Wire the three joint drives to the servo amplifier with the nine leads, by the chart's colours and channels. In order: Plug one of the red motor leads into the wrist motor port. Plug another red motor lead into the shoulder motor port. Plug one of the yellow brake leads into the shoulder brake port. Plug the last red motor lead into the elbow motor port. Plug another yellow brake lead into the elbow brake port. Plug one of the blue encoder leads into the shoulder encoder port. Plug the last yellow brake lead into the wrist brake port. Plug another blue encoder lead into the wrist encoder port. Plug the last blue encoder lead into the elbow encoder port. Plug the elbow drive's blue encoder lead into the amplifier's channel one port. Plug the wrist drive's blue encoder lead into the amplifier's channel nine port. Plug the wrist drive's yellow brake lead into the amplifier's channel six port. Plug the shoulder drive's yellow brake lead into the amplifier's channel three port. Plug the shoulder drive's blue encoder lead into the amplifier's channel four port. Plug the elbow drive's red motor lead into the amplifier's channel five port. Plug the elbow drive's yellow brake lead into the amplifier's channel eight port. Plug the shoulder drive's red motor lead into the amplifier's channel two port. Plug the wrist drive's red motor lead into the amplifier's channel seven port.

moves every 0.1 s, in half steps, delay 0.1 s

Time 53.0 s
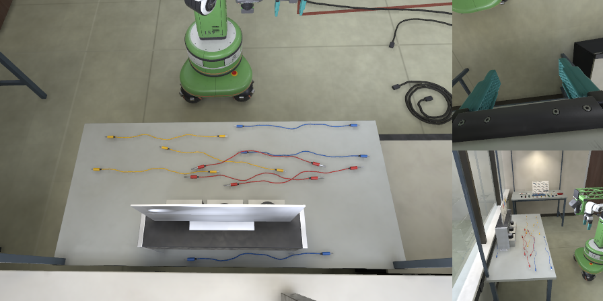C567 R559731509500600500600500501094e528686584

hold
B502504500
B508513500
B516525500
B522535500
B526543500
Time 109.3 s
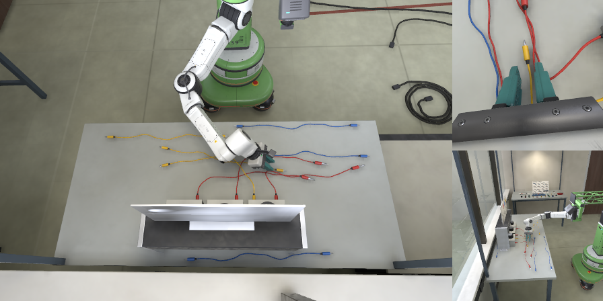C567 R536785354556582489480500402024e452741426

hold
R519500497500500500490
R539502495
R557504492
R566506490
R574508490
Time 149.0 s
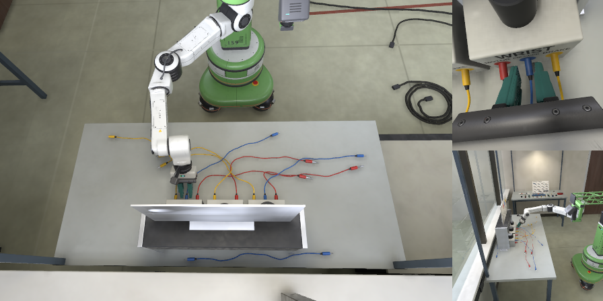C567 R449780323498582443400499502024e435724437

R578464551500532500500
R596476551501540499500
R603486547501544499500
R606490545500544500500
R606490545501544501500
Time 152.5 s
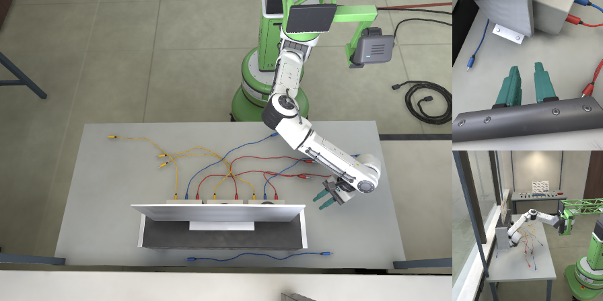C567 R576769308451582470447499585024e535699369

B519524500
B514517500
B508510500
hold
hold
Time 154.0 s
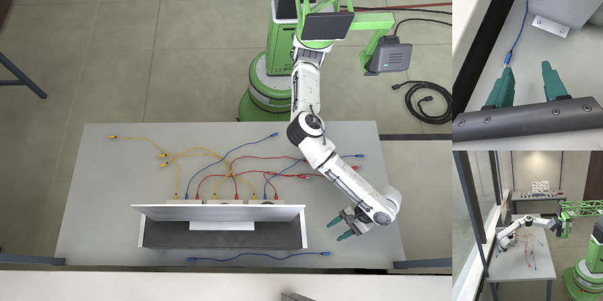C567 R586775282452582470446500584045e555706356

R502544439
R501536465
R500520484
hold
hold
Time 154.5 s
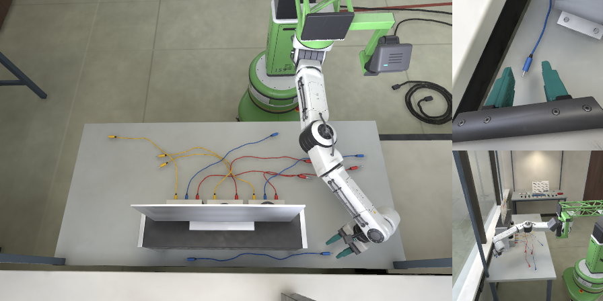C567 R587784270452582469446500584045e567717353

hold
R491512492
R481526485
R477538483
R477538486
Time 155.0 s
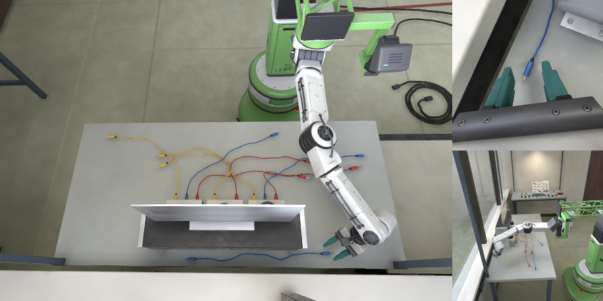C567 R584787268452582469446500584045e567719353

R484534491
R492522494
R497510497
R499502499
hold
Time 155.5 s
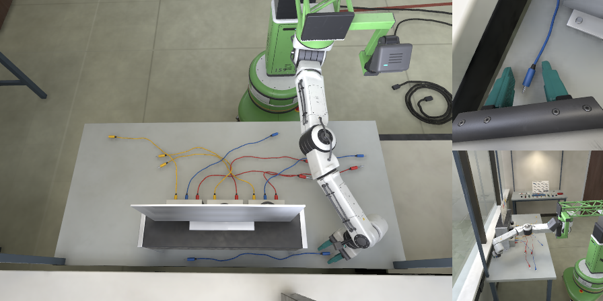C567 R581794266452582469446500584045e568724353

R500500500500500500460
R500500500500500500460
R500500500500500500460
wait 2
R499500501500500500462
hold
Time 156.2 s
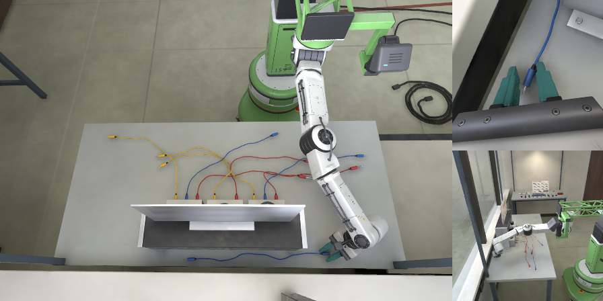C567 R581794266452582469446500584025e568724353

hold
hold
hold
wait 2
R509478508
R520460520500504500500
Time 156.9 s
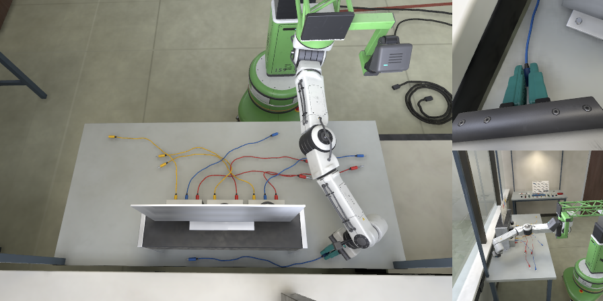C567 R581794266452582469446500584011e568724353

R544460544500510500500
R565478568500516500500
R579488580500518500500
R581492583501520501500
R583492584503520500500
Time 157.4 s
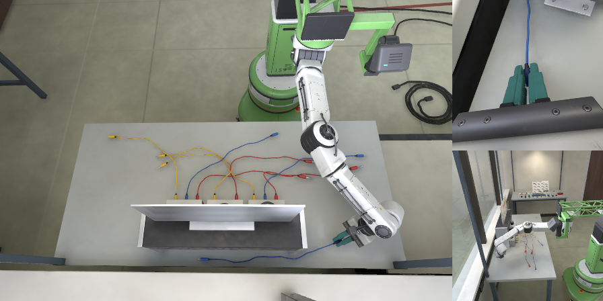C567 R594787279449582473454501589011e568717353

R583494584501520499500
R581494583500518500500
R583494584501518501500
R583494584501520501500
R580498581501520499500e561498505
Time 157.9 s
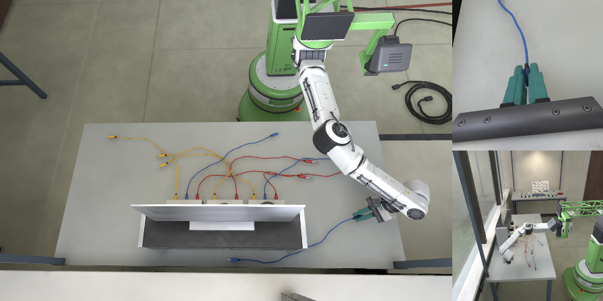C567 R615785302445582482470500595011e579716353

R572512572501516499500e555502508
R557528559500514500500e550508509
R535540536e538512507
R516536515500504500513e522514504
R504520504e507506502
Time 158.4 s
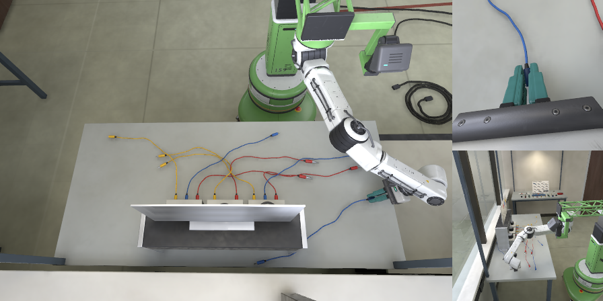C567 R632790319443581490483500599011e593717355

R501508501e503502500
hold
R500500500
hold
R500494500
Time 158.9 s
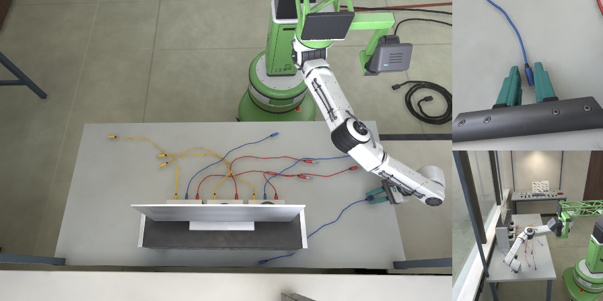C567 R633793319443582491484500599024e594719355

R501480501
R507464502
R528462505
R548472509
R548482509
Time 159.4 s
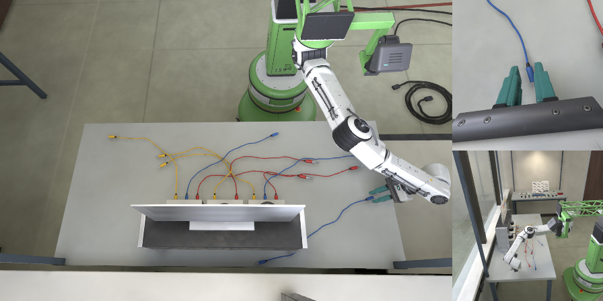C567 R635787320443582491484500599024e596715356

R534490505
R518496503
hold
hold
hold
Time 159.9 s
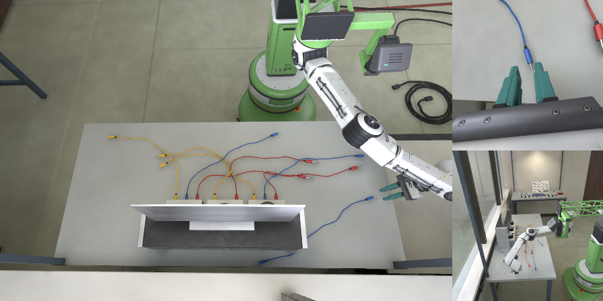C567 R643784321443582491484500599024e603716358

R497498497500486500500
R492496494500472500500
R488494492500458500500
R485496489500450500500
R487494488500444500500
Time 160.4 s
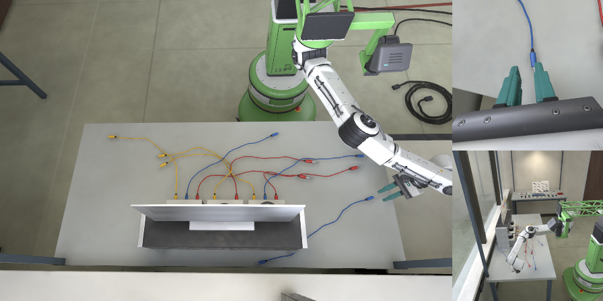C567 R641784320447582478461500592024e598712357

R488494489500444500500
R489494491501444499500
R489494491501444499500
R489492491500442500500
R491494492500442500500
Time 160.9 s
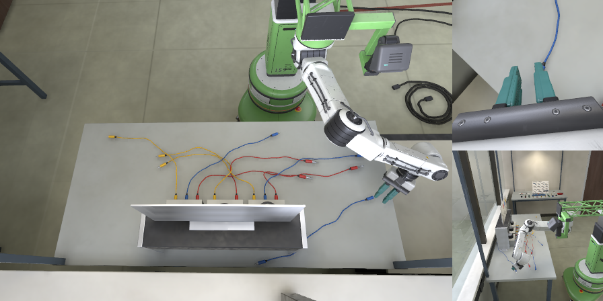C567 R638783317465582454420500560024e584704355

R491494492500444500500
R491494492500444500500
R490494495500444500500
R490494495501444499500
R492492497501442499500
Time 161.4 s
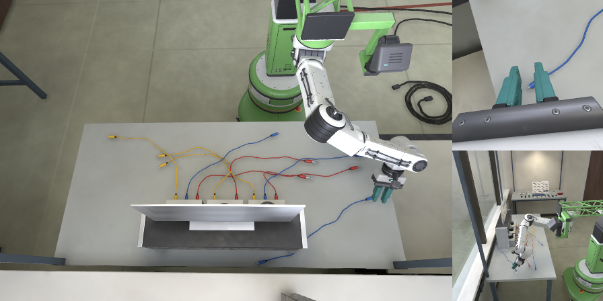C567 R636781315493582443401499511024e567697356

R492494497499442499500
R490494498499444499500
R490494498500444500500
R489494499500442500500
R490496501501442499500
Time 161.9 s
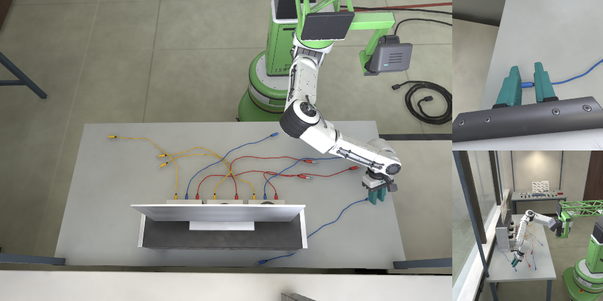C567 R633780314523582447409500459024e548696360

R490494501501444499500
R490494501500444500500
R489494502500444500500
R489496502500444500500
R489494502499442499500
